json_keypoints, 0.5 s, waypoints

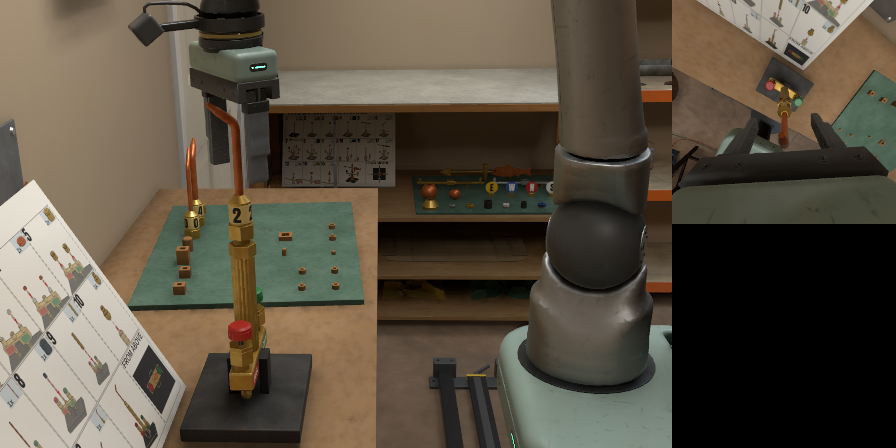R 444 101 293, 0 0 -100, 59 -81 0, 76. Base. Camera 291 985 549, 5 -94 -35, -100 -5 -2
{"arm": {"points": [444.2, 100.8, 413.2, 415.9, 140.2, 293.4, 472.6, 62.4, 293.0]}, "base": [0.0, 0.0, 0.000]}

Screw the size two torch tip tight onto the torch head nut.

{"arm": {"points": [444.2, 100.7, 413.2, 437.0, 111.0, 293.2, 451.3, 91.4, 293.1]}, "base": [-0.1, 0.0, 0.000]}
